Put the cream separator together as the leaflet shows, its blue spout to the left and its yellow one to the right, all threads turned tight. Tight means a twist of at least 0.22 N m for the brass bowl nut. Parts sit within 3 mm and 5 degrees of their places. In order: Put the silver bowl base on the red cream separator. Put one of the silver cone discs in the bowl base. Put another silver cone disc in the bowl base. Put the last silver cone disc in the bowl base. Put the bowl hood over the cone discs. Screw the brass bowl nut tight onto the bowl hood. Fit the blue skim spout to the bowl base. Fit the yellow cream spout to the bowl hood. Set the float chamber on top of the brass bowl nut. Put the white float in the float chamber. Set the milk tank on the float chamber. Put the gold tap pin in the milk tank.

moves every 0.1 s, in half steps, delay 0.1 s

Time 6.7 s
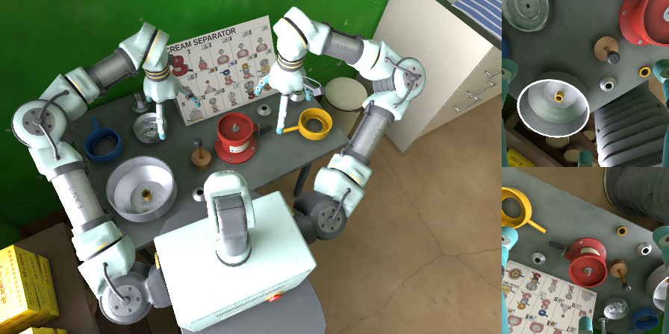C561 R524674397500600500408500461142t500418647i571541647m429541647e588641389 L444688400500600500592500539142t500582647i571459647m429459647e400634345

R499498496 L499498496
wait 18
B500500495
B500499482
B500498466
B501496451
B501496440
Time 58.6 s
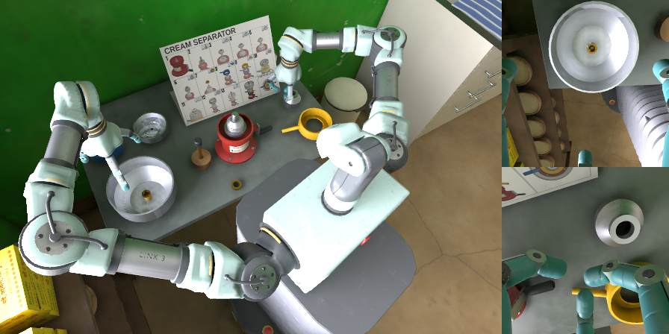C561 R536737463501600500595499468021t500472633i506503633m481511633e603666447 L415688359500600500554500584142t500582647i572459647m429459647e422635288

Rt500508500m505497500
Rt500503500m504497500
Rt500507500m505497500
Rt500506500m505497500
Rt500507500m505498500
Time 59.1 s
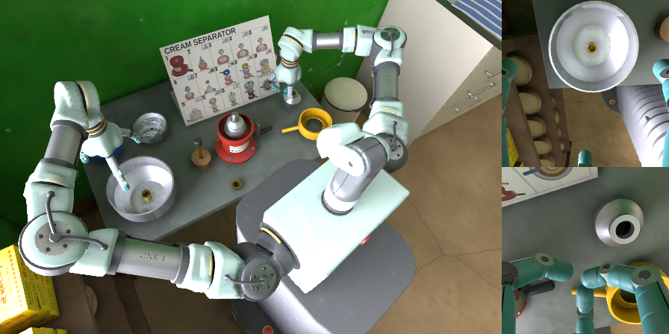C561 R536737463501600500595499468011t500479633i504502633m488507633e603666447 L415688359500600500554500584142t500582647i572459647m429459647e422635288

Rt500506500m505497500
Rt500506500m505497500
R505498503t500497499i511507499m494504499
R518498514t500486501i518511499m485509499
R533500528t500479501i523514502m478513501
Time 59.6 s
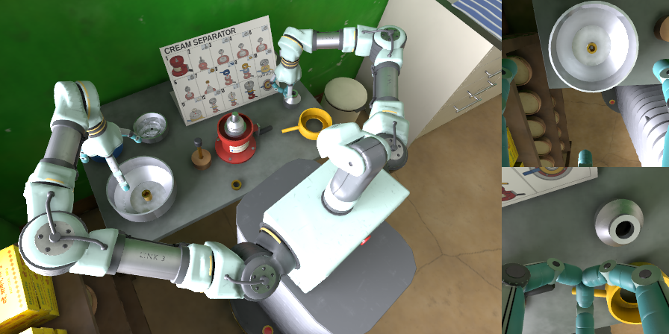C561 R536737463501600500595499468003t500488633i507503633m492504634e604666447 L415688359500600500554500584142t500582647i572459647m429459647e422635288

R547502543t500481507i525515513m476514512
R553508550t500475513i525515514m479512512
R547516545t500474511i523514509m478513509
R536522532t500475506i519511503m480511504
R521520517
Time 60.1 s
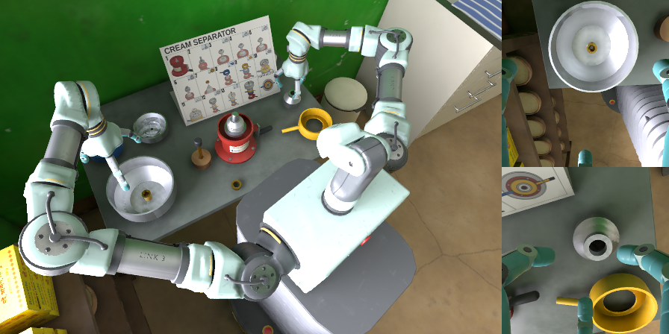C561 R544738471500600500595500468079t500453645i542524646m460523645e609667446 L415688359500600500554500584142t500582647i572459647m429459647e422635288

R510514508
hold
R502500499
hold
hold
hold
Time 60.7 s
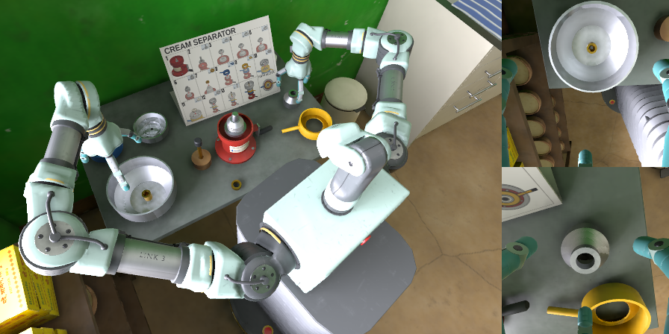C561 R547742474501600500595499468108t500438646i554531647m446531647e610668446 L415688359500600500554500584142t500582647i572459647m429459647e422635288

R501510498501500502500t500507500i496497500m504498500
R501524498
R501546498i495498500m504498500
R501560498i495498500m504498500
R499564498i495498500m504498500
R499560498i496497500m504498500
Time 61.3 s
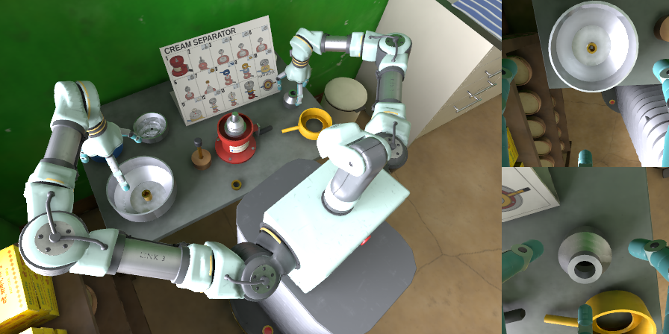C561 R547748474500600500595500468097t500444646i549528646m450529647e610671446 L415688359500600500554500584142t500582647i572459647m429459647e422635288

R499548498t500502500i496497500m504498500
R501534498t500503500i496497500m504498500
R501518498t500503500i495498500m504497500
Rt500504500i495498500m504497500
Rt500505500i496498500m504497500
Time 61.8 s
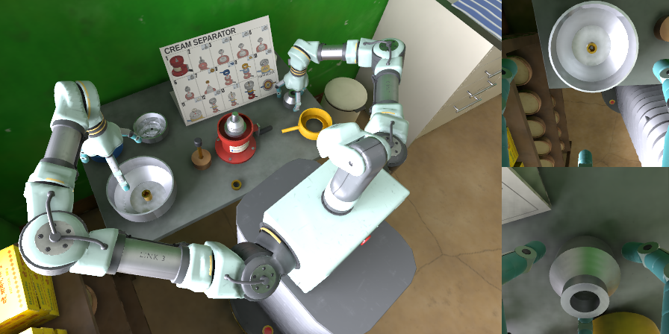C561 R547758474500600500595500468086t500447646i543525646m456526647e608676446 L415688359500600500554500584142t500582647i572459647m429459647e422635288

Rt500505500i496497499m504498500
R501498498t500505500i496497497m505498499
Rt500505500i496497496m505498498
Rt500505499i495497494m504498496
Rt500505497i498499498m505497494
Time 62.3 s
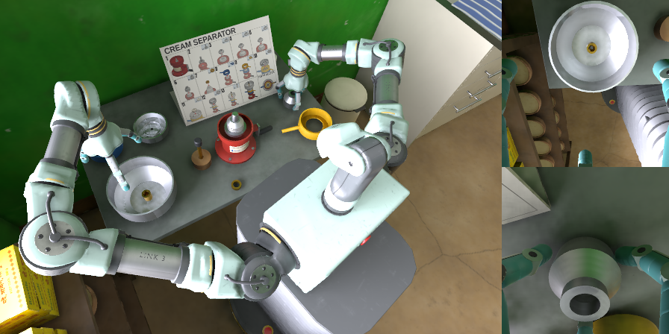C561 R547758474500600500595500468071t500454646i536521644m462522646e608676446 L415688359500600500554500584142t500582647i572459647m429459647e422635288

Rt500506494i501501501m504497494
R499494498t500503500i496498499m503498500
R499486496t500509501i487492496m510494501
R496472493t500514500i479487491m516491498
R483450482t500516497i479487491m519490495
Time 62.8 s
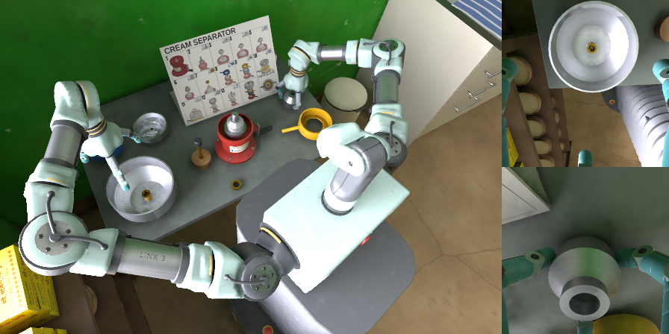C561 R547758474500600500595500468065t500458645i535520642m465520642e608676446 L415688359500600500554500584142t500582647i572459647m429459647e422635288

R466430466i480488492
R447414448t500516496m519491494
R435408435
R426406427
R423408423
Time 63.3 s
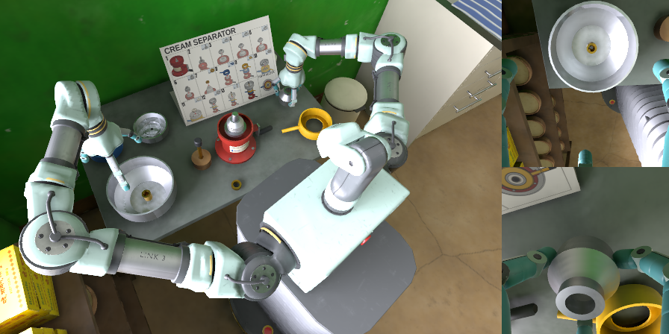C561 R540745467500600500595501468063t500459646i533519641m466519643e606671447 L415688359500600500554500584142t500582647i572459647m429459647e422635288

R420410420498500501500e433450506
R420410420
R420412420
R420412418i481488493m519492494
R420416418
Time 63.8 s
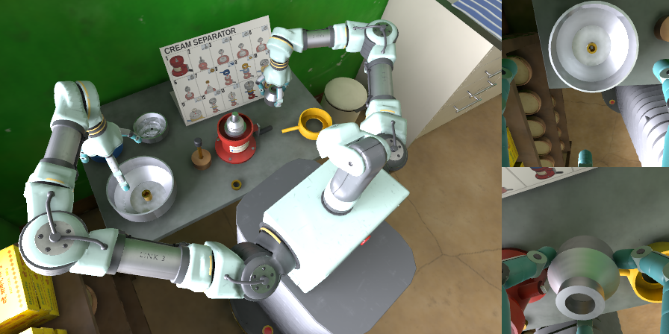C561 R522726450499600500595501468063t500459646i533519641m466519643e591659447 L415688359500600500554500584142t500582647i572459647m429459647e422635288

R417416417
R417418417
R415422415
R415426415
R414434413
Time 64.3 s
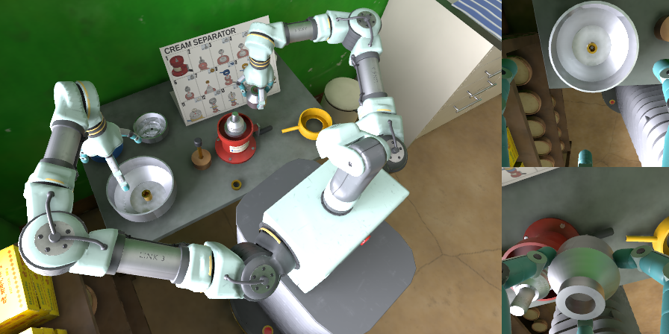C561 R507711435500600500595500468063t500459646i534519641m467519643e577651445 L415688358500600500554500584142t500582647i572459647m429459647e422635288

R422454420
R434476431
R454498452 L502498499
R474510474m519493495
R491512488
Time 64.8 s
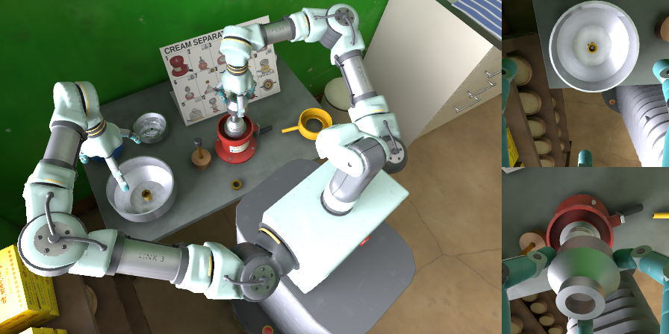C561 R492704420500600500595500468063t500459646i534519641m467519643e560645440 L414688358500600500554500584142t500582647i572459647m429459647e422635288

hold
hold
hold
hold
hold
hold
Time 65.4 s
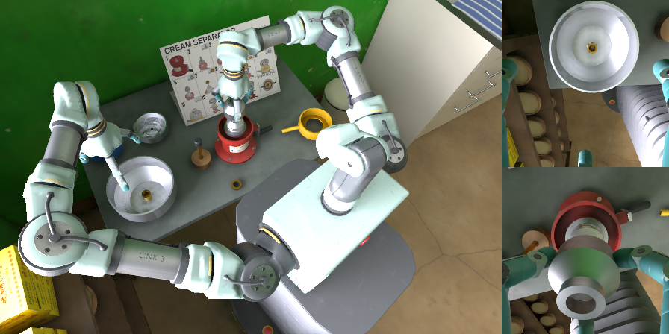C561 R490705419500600500595500468063t500459646i534519641m467520644e558647440 L414688358500600500554500584142t500582647i572459647m429459647e422635288

R507498502
hold
hold
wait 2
R504510499497500503500
R504524499494500508500
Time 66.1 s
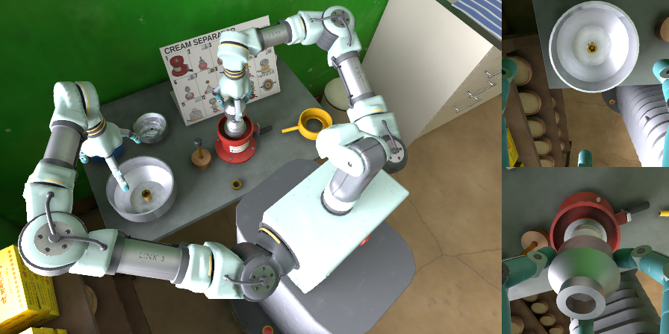C561 R491706419499600500595500468063t500459646i534519641m467520644e559647440 L414688358500600500554500584142t500582647i572459647m429459647e422635288

R504538499494500508500
R504544499494500508500
R504554499
R504564499
R503566497
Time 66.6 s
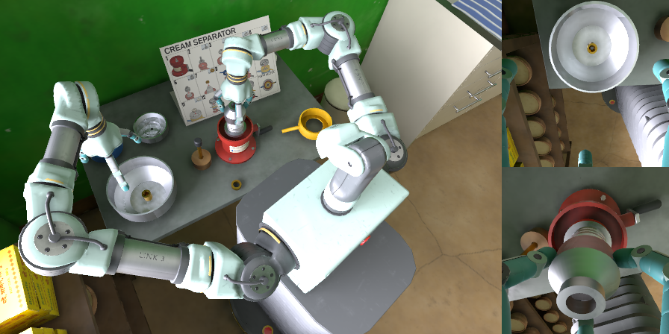C561 R491713419495600496595503468063t500459646i534519641m467520644e561653443 L414688359500600500554500584142t500582647i572459647m429459647e422635288

R501560498
R503544497
R504530499501500502500
R504516499
hold
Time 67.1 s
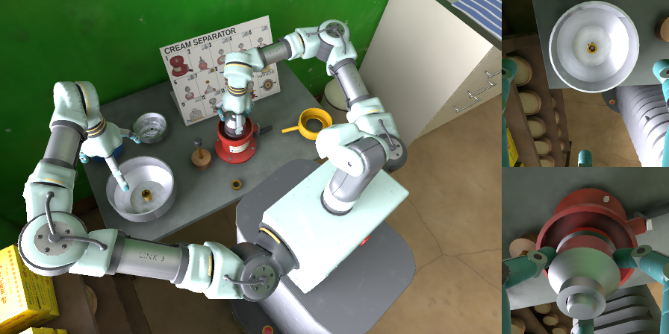C561 R491725419495600496595503468063t500459646i534519641m467520644e561661444 L414688359500600500554500584142t500582647i572459647m429459647e422635288

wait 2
Ri482491494
R502498499t501508500i487493499m511496499
Rt501491504i505503507m496504505
Rt500470504i525515508m473515506
Rt500464500i531519504m465519502
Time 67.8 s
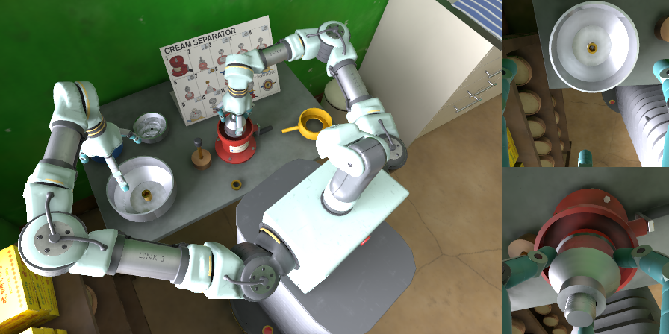C561 R491725419494600496595504468065t500458647i535520644m467521645e561661444 L414688358500600500554500584142t500582647i572459647m429459647e422635288

Rt500470497i526515500m471514499
Ri516509497m483509496
Ri509505498
hold
Rt500498499
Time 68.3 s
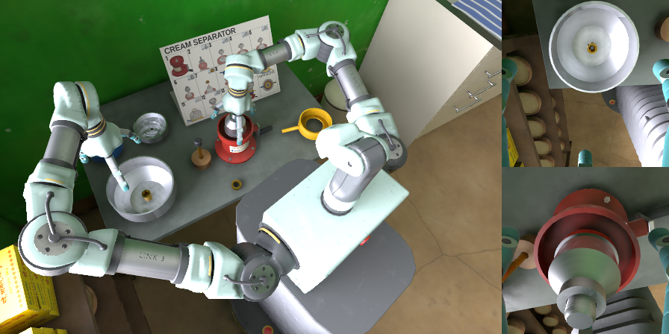C561 R491726419494600496595504468142t500419647i569540647m431540647e561662445 L414688358500600500554500584142t500582647i572459647m429459647e422635288

R502494499t500506500i496498500m504498500
R502482499t500513500i489494500m510494500
R502464499m510494500
R502438499t500509499i492495499m509495499
R505424495500496500500t500505499i492495499m509495499
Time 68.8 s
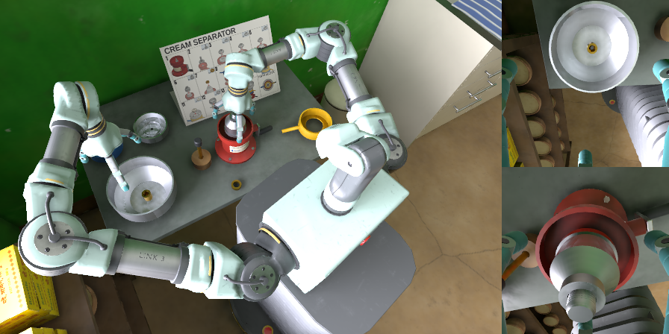C561 R491724419494600496595504468126t500430647i562536647m438536647e561660444 L414688358500600500554500584142t500582647i572459647m429459647e422635288

R510440477500486500500t500504500i491495500m510494500
R517470454501474498500t500505500i490494500m511494500
R521498434501464498500t500507500i490494500m511493500
R523510425501456498500t500508500i490494500m511494500
R524516419501452498500t500508500i490494500m511494500
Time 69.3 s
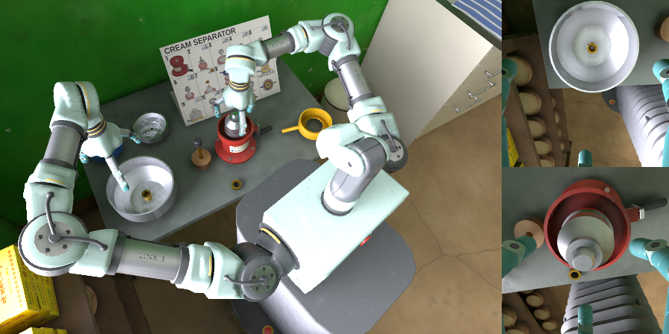C561 R493715414495600496598504479099t500438646i549528647m453527646e561654443 L415688358500600500554500584142t500582647i572459647m429459647e422635288

R523518417501450498500t500508500i490494500m505497500
R521522416501450498500t500508500i496498500m504497500
R514524415502450499500t500508500i496498500m503498500
R508530417502450499500t500510500
R501534419502450499500t500504500i492496499m506496499
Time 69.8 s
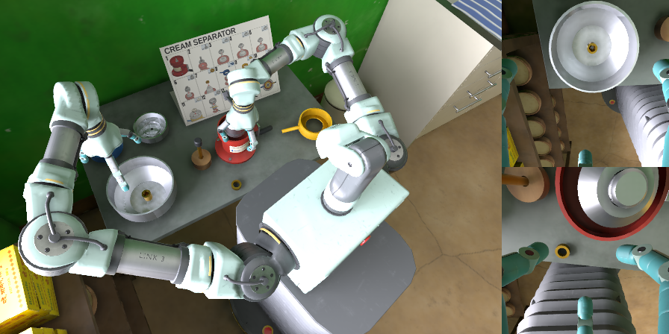C561 R497719397498600496599502512075t500451647i538522647m462522646e554654441 L414688358500600500554500584142t500582647i572459647m429459647e422635288

R492542425502452499500t500503500i498499500m501500500
R484550434502452499500t500504499i495497499m504498499
R481560445502452499500t500503500i502501500m498501500
R484570455502450499500
R487576466502450499500
